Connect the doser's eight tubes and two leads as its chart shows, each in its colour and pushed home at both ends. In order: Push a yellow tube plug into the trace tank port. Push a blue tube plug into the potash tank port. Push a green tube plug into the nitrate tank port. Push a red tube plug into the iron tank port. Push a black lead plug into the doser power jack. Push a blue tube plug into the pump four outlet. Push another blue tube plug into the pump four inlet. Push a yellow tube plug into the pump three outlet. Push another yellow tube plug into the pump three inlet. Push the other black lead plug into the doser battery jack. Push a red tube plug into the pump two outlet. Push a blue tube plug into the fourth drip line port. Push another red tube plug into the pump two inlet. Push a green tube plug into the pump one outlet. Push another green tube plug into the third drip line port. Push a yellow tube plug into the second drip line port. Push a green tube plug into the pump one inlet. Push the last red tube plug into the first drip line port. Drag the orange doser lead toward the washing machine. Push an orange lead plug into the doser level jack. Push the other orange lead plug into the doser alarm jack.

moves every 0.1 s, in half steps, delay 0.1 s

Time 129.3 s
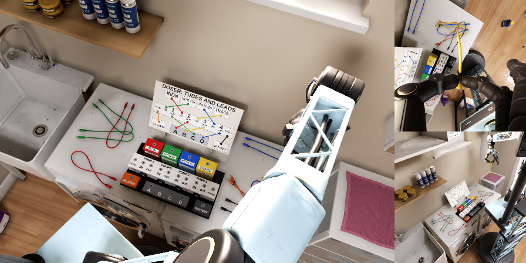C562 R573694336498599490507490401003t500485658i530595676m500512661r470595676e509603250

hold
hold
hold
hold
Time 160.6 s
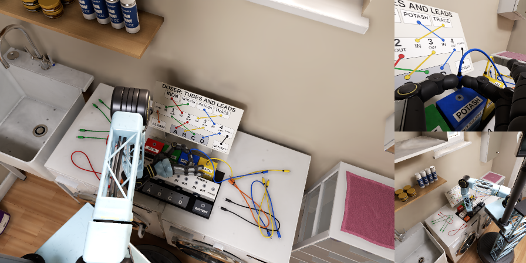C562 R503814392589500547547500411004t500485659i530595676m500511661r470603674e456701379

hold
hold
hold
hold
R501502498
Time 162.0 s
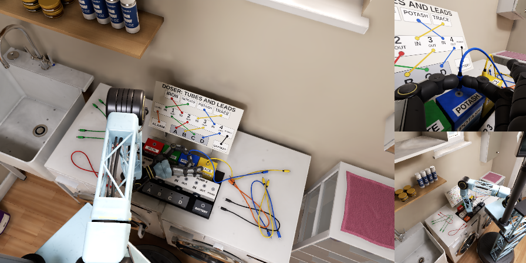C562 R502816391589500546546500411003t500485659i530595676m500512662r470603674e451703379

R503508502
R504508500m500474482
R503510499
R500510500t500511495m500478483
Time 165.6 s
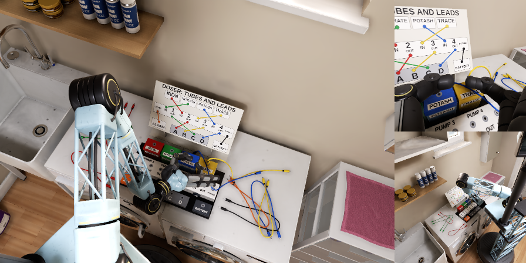C562 R510801375563527573576500434017t500478658i530625657m500519660r470621660e434683375

R577496469483474514500t500502499i500499501m500497499r500503497e577506506
R575496468483472511500t500499501i500502498m500501501r500506495
R575496468481472510500t500502500i500499501m500497499r500504496
R575498468481472510500t500501501i500499500m500502501r500505496e580512501
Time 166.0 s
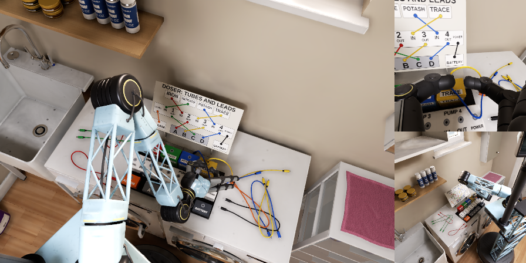C562 R525801369545541579587500450014t500479657i530624657m500516659r470621660e448685377

R580498467479470509500i500503497r500504496e575516501
R583496466477468508500e574524498
R586496465477468508500i500505496e575524496
R592498462473466508500i500505496r500505496e577530493
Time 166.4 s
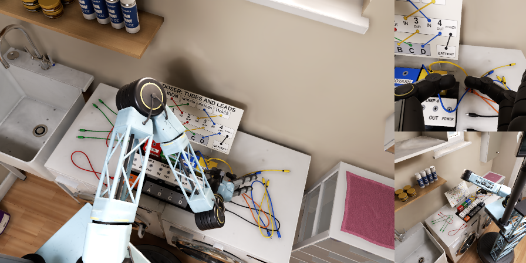C562 R542800362525556579595500470014t500480658i530622659m500518660r470621660e465688376

R601496462469460506500i500502498r500503497e585536488
R605496460469458503500r500503497e583544487
R606496458470460501500i500501499r500501499e579548485
R594496463473464499500e565546486
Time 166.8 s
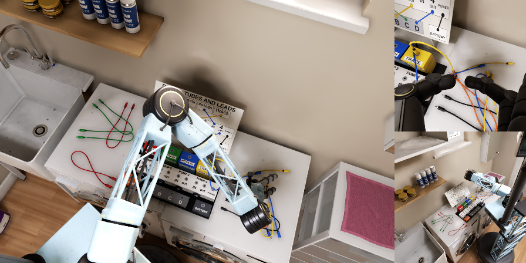C562 R562800354501572570600500498015t500480658i530623659m500518660r470625657e482696374

R573498472476472498500e552536485
R546500482485482498500e530524491
R520498493
R504500497
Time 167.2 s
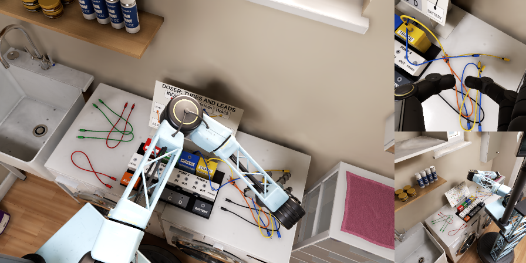C562 R576800348489581558599501517015t500480658i530623658m500518660r470625656e494703371

hold
hold
hold
R511512513495488497500
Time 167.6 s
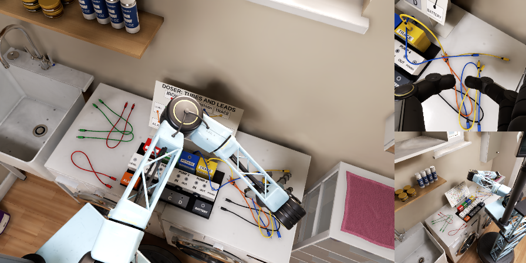C562 R576800348490581558599500516015t500480658i530623658m500518660r470625657e494704371

R522524526489476496500
R534534542483464493500e498548503
R543538551481456489500e502556501
R548542558480450487500e500562500
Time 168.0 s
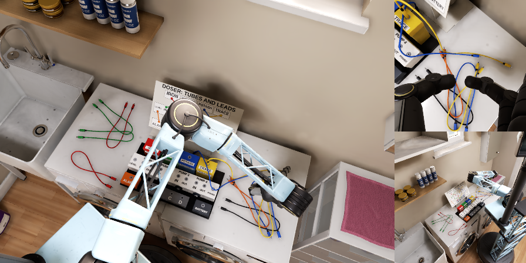C562 R581805354482586548593499536015t500480658i530623658m500518660r470625657e495709371

R550544562481448485500e505566496
R552544563482448483500
R550544562484448480500
R550546562488446477500
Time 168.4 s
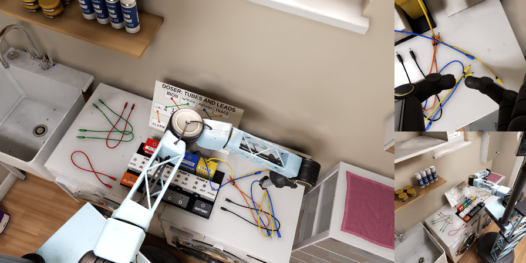C562 R592815366477593527573498568015t500480658i530623658m500518660r470625657e497722370

R548546561489446475500e499556493
R547550560491448475500e498560492
R542554556494448474500
R537562548497448473500
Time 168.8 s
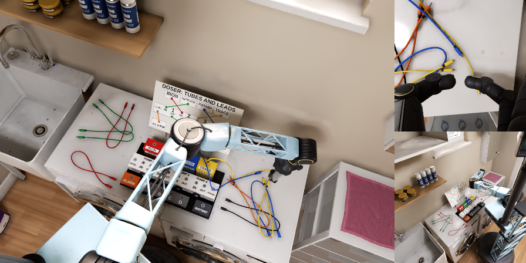C562 R602825378485598512540495591015t500480658i530623658m500518660r470625657e498734368

R530568540498448474500
R521570528499456477500
R512566516501468482500
R506558506502484488500
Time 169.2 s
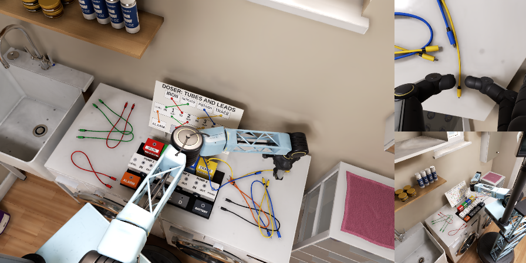C562 R608839386497600506506494600015t500480658i530623658m500518660r470625657e498745366

R502544501e494532494
R500526500
R500508500
hold
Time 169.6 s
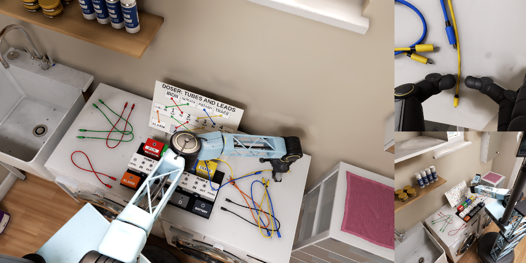C562 R609847386500600507501493600015t500480658i530623658m500518660r470625657e497751364

hold
hold
R504504497
R505506496499498502500
R507510495
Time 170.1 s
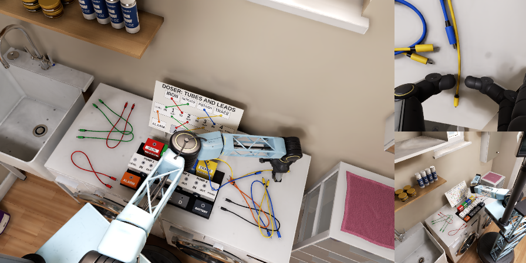C562 R609847386501600507501493600015t500480658i530623658m500518660r470625657e497751364

R506508497
R505508498
R504506500
R506508501
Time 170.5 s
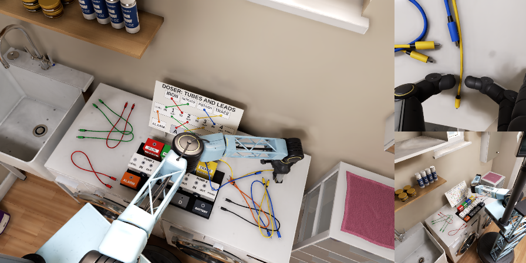C562 R610849385500600507501493600015t500480658i530623658m500518660r470625657e499752363

R506508501
R504508500
R504506500
R506506501
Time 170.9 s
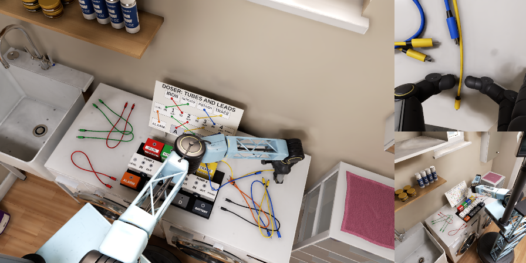C562 R611851385500600507501493600015t500480658i530623658m500518660r470625657e501753362

R506508501
R500500500
Rt500499501
hold
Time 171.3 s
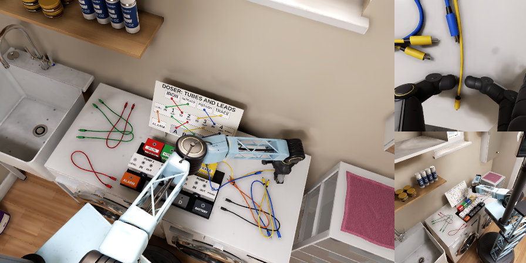C562 R612851386500600506501494600014t500481657i530623658m500518660r470625657e501753362

R498500499t500498501
hold
hold
Rt500501501i500501499m500499500
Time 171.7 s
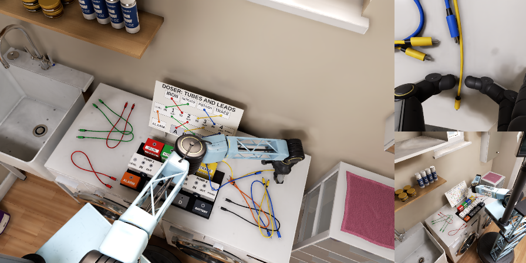C562 R612851385500600507501493600015t500480657i530623658m500518660r470625657e501753362

Rt500505500m500495500
hold
Rt500504500i500502498m500495500
Rt500503500m500495500
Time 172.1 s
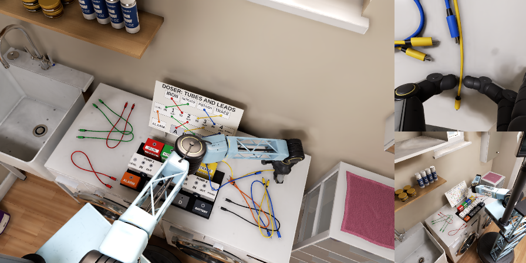C562 R612851385500600507501493600008t500483657i530623659m500514660r470625657e501753362

Rt500503500m500495500
Rt500503500m500495500
Rt500504500m500495500
Rt500504500m500495500
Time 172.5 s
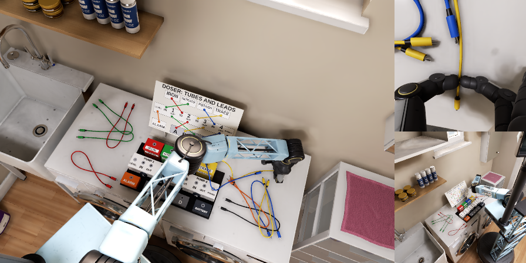C562 R612851386500600507501493600000t500486658i530622659m500509660r470625657e501753362

Rt500504500m500494500
Rt500502499i500502498m500496498r500499501
Rt500505496i500499500m500491494r500494505
Rt500508495i500495504m500487492r500493506
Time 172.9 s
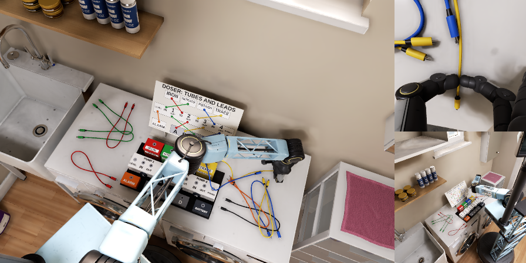C562 R612851386500600507501493600000t500487659i530622660m500508662r470625657e501752362

R500500500t500509495i500493505m500486492r500493506
R500496500i500494504r500492506
R500490500i500496503r500492506
R500488500r500492506
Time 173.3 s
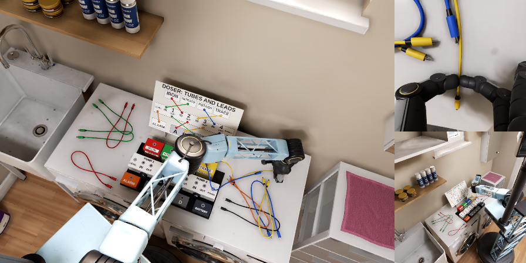C562 R612851386500600507501493600000t500487659i530610669m500508661r470617664e501752362

R500490500i500501499r500492505
Rr500492505
Rr500494504
Rr500494504
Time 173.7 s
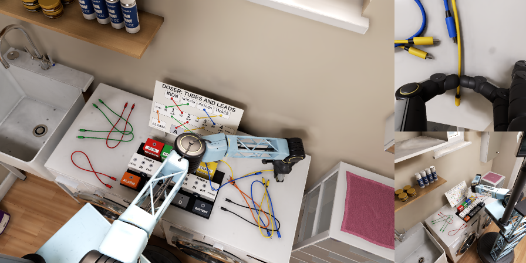C562 R612849386500600507501493600000t500487659i530605672m500508661r470606671e501751363

R499500502r500496502
R496500519503490499500r500499500
R492498539503480499500
R488496555502474501500r500498501
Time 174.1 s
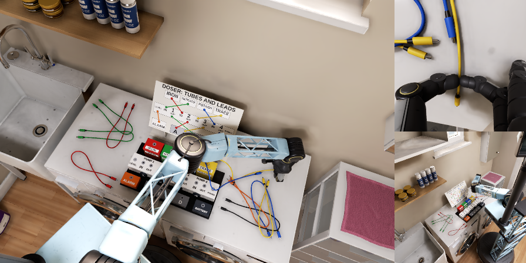C562 R611849387500600508498492600000t500487659i530603673m500508661r470601674e501751363

R488498559502472501500r500496502
R491504550503478499500
R493506533503486499500
R497504514r500498501
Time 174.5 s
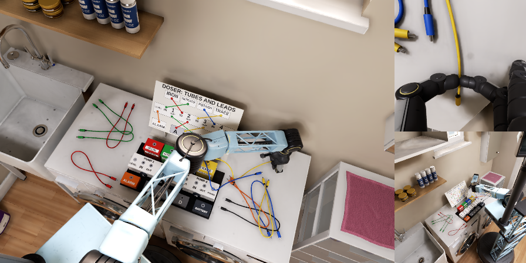C562 R609849398498600508480491598000t500487659i530603673m500508661r470599675e502750362

hold
hold
Rr500499500
R500500500
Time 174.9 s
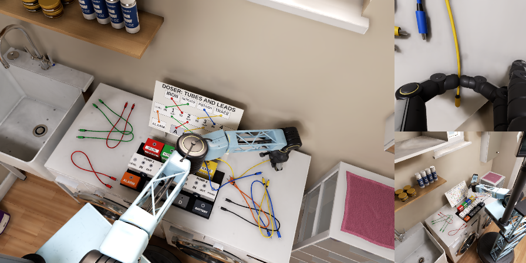C562 R609849400498600509478491597000t500487659i530603673m500508661r470597676e503751362

Rt500508495m500488492r500502499
Rt500502497i500514490m500496495r500512493
Rt500495499i500520485m500506498r500517490
Rt500493499i500517487m500510499r500516490
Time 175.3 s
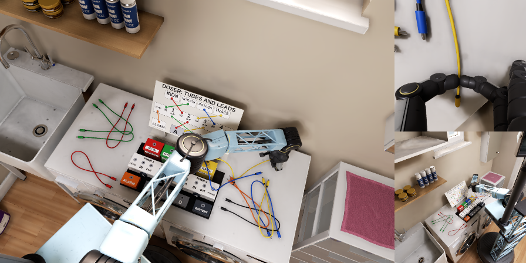C562 R609850400498600509478491597000t500487659i530605672m500508661r470600674e503751362

Rt500492500i500512490m500511500r500516489
Rt500495500i500509492m500506500r500513490
Rt500498500m500502500
Ri500505496
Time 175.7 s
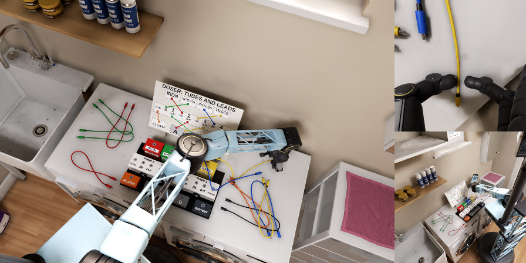C562 R609850400498600509478491597015t500480658i530619662m500518660r470621661e503751362

R500492500i500505496
R500478500i500502498
R495460497
R483444489498498499500i500501499e467480523
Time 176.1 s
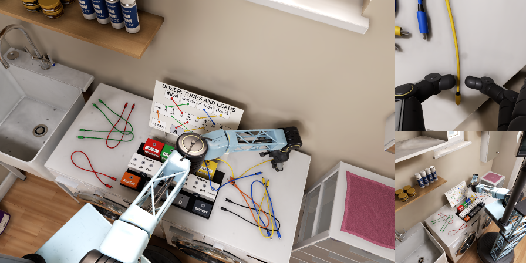C562 R609848400498600509478491597015t500479658i530624658m500518660r470624657e502750362

R466436474i500503497e446480532
R445440456498496499500e420482538
R426446443497496501500e406484537
R419448436496496500500e404486533
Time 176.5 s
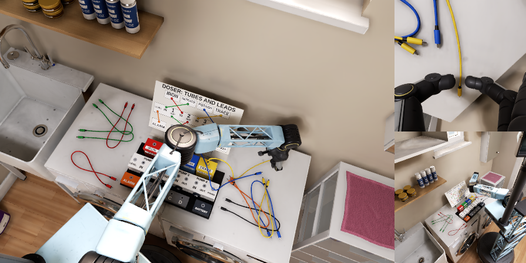C562 R602836395499600509476491597015t500479658i530623659m500518660r470624657e490745369

R424472439496496500500e414496523
R438520452496496500500e437516511
R460560469e467536498
R481578485496498503500e492544489
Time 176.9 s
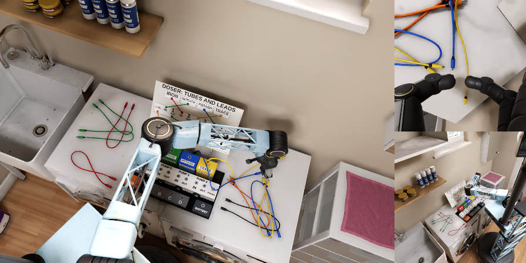C562 R586831383500600509473492596015t500479658i530623659m500518660r470624657e472744374

R497570494e508528490
R501556498e515502497
R501532498e512484502
R500514500
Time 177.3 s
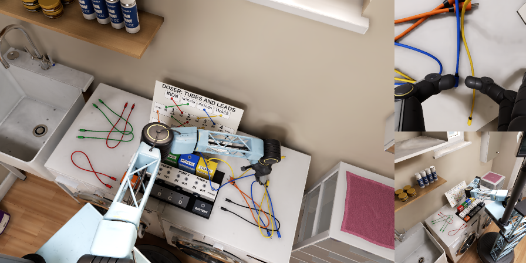C562 R584846381499600507472493596015t500479658i530622659m500518660r470624657e472750372

hold
hold
hold
R501500498
R505502496500504504500
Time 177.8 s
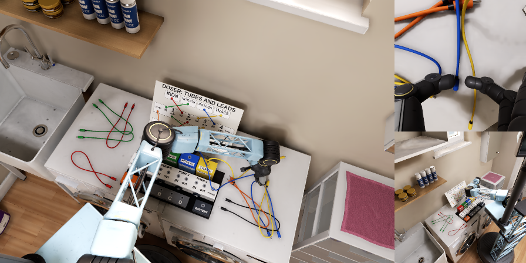C562 R584847381499600507472493596015t500479658i530622659m500518660r470624657e473749372

R509504496499506506500
R512504495500506509500
R509506496
R508508498
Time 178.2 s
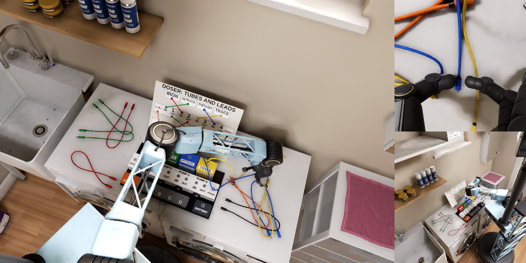C562 R586848380495600507475492597015t500479658i530622659m500518660r470624657e477748372

R506510501
R505510503
R503508502
hold
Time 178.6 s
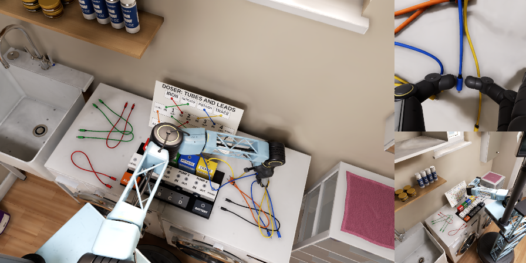C562 R587850380494600507476492597015t500479658i530622659m500518660r470624657e480749371

hold
Rt500502500i500502498m500499500
Rt500505500m500495500
hold
Rt500504500m500495500
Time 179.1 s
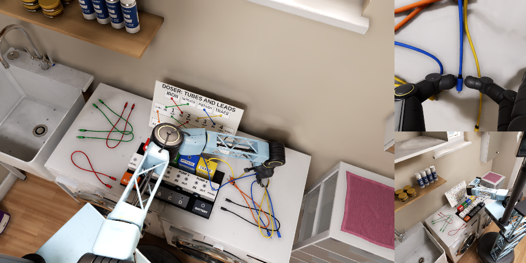C562 R587850381494600507476492597012t500481658i530622660m500517660r470624657e480749371

Rt500504500m500495500
Rm500495500
Rt500499500m500499500
Rt500504496i500501499m500491494r500497503
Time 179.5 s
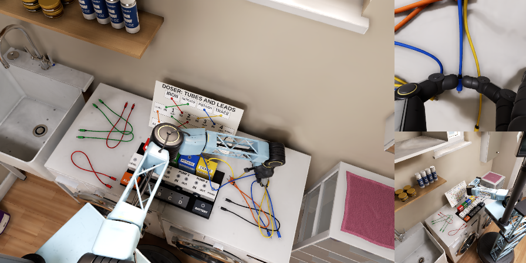C562 R587850381494600507476492597004t500485658i530621660m500512661r470624657e480749371

Rt500510493i500498502m500483488r500493506
Rt500514490i500494505m500478484r500493506
Ri500492506m500478485r500492506
Rt500516490i500492506m500477485r500492506
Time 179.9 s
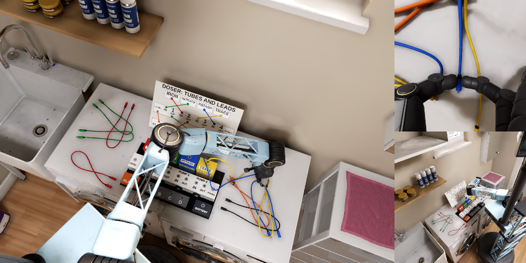C562 R587850381494600507476492597004t500484658i530619662m500511659r470619662e480749371

Ri500494505r500492506
R500496500i500493504r500492505
R500492500i500496503r500492505
R500488500r500493504
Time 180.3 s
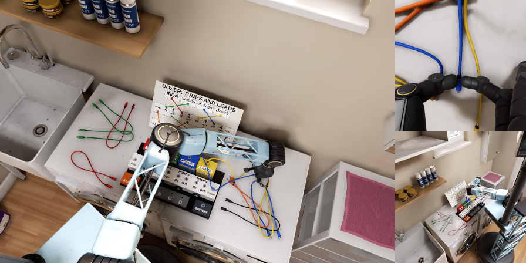C562 R587850381494600507476492597004t500484659i530607671m500511660r470608670e480748371

R501488498r500493504
R501488498
R500488500r500495502
R499486502
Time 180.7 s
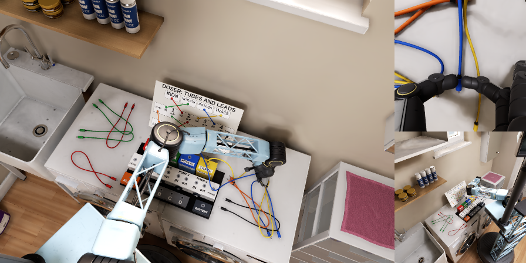C562 R587848380494600507476492597004t500484659i530607671m500511660r470601674e480747371

R500486500r500497501
R500488500t500516489m500477486r500496501
R500492500499502502500
hold
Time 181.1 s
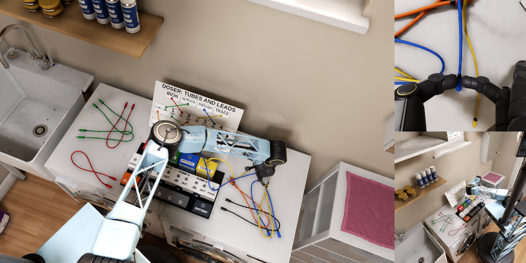C562 R587845380494600507476492597004t500484659i530608671m500511660r470596675e479746372

R500500500500500500500
R500500500
hold
R500504500
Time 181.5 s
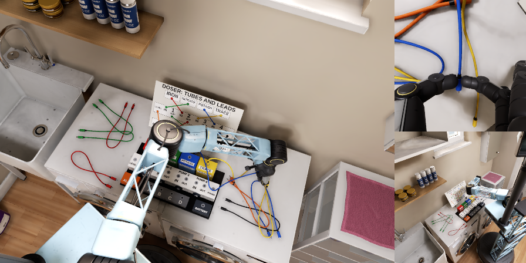C562 R587845381494600507476492597004t500484659i530608671m500511660r470594676e480745372

R501516498
R501524498
R500526500
R500520500e500516496
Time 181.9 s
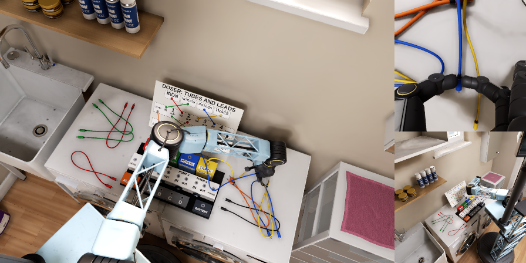C562 R587848380494600507476492597004t500484659i530608671m500511660r470594676e480747371

hold
hold
hold
hold
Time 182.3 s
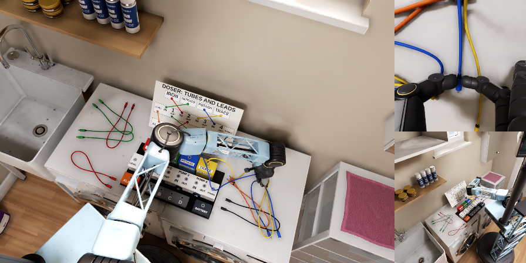C562 R587850380494600507476491597004t500484659i530608671m500511660r470595675e480748371

Rt500510494m500486492
Rt500502499m500497499r500500501
Rt500499500m500501500r500499500
Rr500499500
Rt500498500
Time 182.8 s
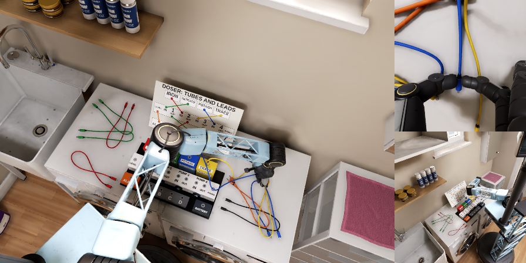C562 R587850380494600508476491597004t500484659i530608671m500511661r470595676e480748371

Rm500502500
Rt500495500i500502499m500505500r500503499
Ri500508494m500506500r500514494
Rt500497500i500511492r500520489
